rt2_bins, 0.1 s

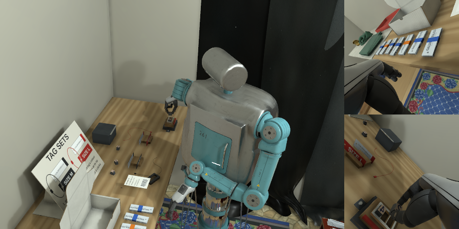R -260 -579 107, 1 0 -100, 59 -81 0, 3, tips 15 35 124, 16 63 125, 6 44 67. L 281 -32 39, 0 0 -100, -100 0 0, 96, tips 15 12 123, 21 -106 124, 4 -106 125. Base. Camera 1189 688 1254, -65 -56 -52, -67 74 4

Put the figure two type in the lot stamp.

0 126 126 122 127 128 124 255 128 128 128 128 128 128 128 128 128 128 128 128 128 128 128 0 128 128 128 128 128 128 128 128 128 128 128 128
